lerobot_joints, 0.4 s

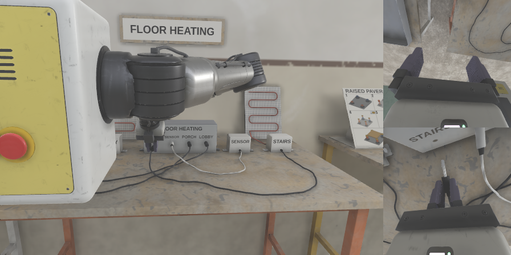R joints 97 45 -116 126 -124 71 -84, 473 -193 60, 41 -4 -91, -10 -99 0, 14. L joints -8 120 23 123 123 -85 40, 363 364 318, 0 0 -100, 0 -100 0, 94. Torso joints 303. Base. Camera -403 -261 342, 97 -8 -23, -8 -100 2
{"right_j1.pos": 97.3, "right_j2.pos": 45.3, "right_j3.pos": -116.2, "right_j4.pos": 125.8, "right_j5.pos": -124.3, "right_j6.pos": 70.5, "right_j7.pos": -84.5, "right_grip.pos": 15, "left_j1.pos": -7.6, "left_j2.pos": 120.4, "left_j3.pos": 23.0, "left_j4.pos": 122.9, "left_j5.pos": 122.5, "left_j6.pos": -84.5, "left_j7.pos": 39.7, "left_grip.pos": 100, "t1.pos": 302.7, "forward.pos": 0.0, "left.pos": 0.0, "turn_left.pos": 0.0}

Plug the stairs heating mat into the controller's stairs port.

{"right_j1.pos": 97.4, "right_j2.pos": 45.5, "right_j3.pos": -116.7, "right_j4.pos": 121.5, "right_j5.pos": -123.7, "right_j6.pos": 65.3, "right_j7.pos": -93.2, "right_grip.pos": 0, "left_j1.pos": -7.7, "left_j2.pos": 120.4, "left_j3.pos": 22.9, "left_j4.pos": 123.0, "left_j5.pos": 122.5, "left_j6.pos": -84.5, "left_j7.pos": 39.7, "left_grip.pos": 100, "t1.pos": 303.2, "forward.pos": 0.0, "left.pos": 0.0, "turn_left.pos": 0.0}
